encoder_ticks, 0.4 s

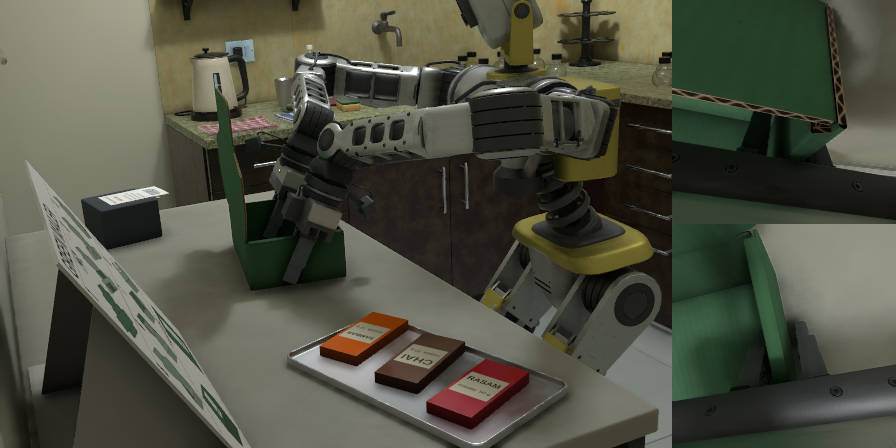R joints 101 26 -102 106 -110 78 -93, 494 -67 22, 46 -3 -89, -5 -100 0, 24. L joints 106 42 -109 110 -108 68 -109, 509 158 22, 46 -1 -89, 4 100 1, 24. Torso joints 301. Base. Camera 732 1276 447, -25 -92 -30, -96 28 -7
3196,2344,886,3253,794,2933,986,24,3253,2530,806,3301,815,2816,804,24,301,0,0,2048

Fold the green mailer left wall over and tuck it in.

3243,2348,946,3194,949,2992,881,24,3314,2510,864,3238,998,2918,704,24,301,0,0,2048
